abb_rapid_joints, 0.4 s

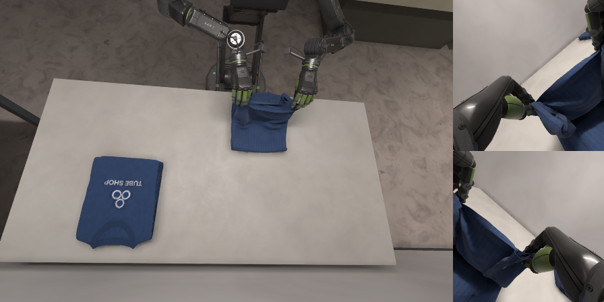R joints 91 36 -94 99 31 -55 74, 637 -93 996, 43 8 -90, 89 16 44, 1, tips 15 36 125, 20 52 126, 4 52 128, -13 47 122, -27 49 110. L joints 62 32 -53 99 26 -66 44, 639 119 995, 41 -7 -91, -89 16 -42, 1, tips 15 -38 126, 21 -54 127, 4 -53 127, -13 -47 122, -27 -49 110. Torso joints 384. Base. Camera 1089 -244 1740, -31 10 -95, 1 100 10
T_ROB_R: MoveAbsJ [91.3,36.2,-94.3,98.7,31.3,-54.7,74.2], vmax, fine, tool0;
T_ROB_R: g_MoveTo 1.3;
T_ROB_R: Set_thumb [14.7,35.6,125.1];
T_ROB_R: Set_index [20.3,52.0,126.1];
T_ROB_R: Set_middle [3.9,51.7,127.7];
T_ROB_R: Set_ring [-13.0,47.3,121.7];
T_ROB_R: Set_little [-27.2,49.0,109.6];
T_ROB_L: MoveAbsJ [62.1,32.2,-53.0,98.6,26.0,-66.5,44.1], vmax, fine, tool0;
T_ROB_L: g_MoveTo 0.9;
T_ROB_L: Set_thumb [15.4,-37.6,125.8];
T_ROB_L: Set_index [21.0,-53.6,126.6];
T_ROB_L: Set_middle [4.2,-53.5,127.2];
T_ROB_L: Set_ring [-12.7,-46.9,122.0];
T_ROB_L: Set_little [-27.3,-49.2,109.6];
Set_torso [384.0];
Set_base [0.0,0.0,0.0];

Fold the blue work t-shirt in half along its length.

T_ROB_R: MoveAbsJ [85.6,38.6,-94.3,105.4,20.5,-57.4,80.6], vmax, fine, tool0;
T_ROB_R: g_MoveTo 0.0;
T_ROB_R: Set_thumb [17.0,58.8,116.6];
T_ROB_R: Set_index [19.5,37.3,120.9];
T_ROB_R: Set_middle [4.1,40.6,122.2];
T_ROB_R: Set_ring [-13.0,47.8,121.6];
T_ROB_R: Set_little [-27.1,49.4,109.6];
T_ROB_L: MoveAbsJ [55.2,35.0,-53.3,105.6,18.5,-64.6,48.9], vmax, fine, tool0;
T_ROB_L: g_MoveTo 0.0;
T_ROB_L: Set_thumb [17.4,-62.9,115.9];
T_ROB_L: Set_index [19.6,-37.9,120.3];
T_ROB_L: Set_middle [4.5,-44.3,122.8];
T_ROB_L: Set_ring [-12.7,-47.6,122.0];
T_ROB_L: Set_little [-27.1,-49.6,109.6];
Set_base [-0.2,0.0,0.0];
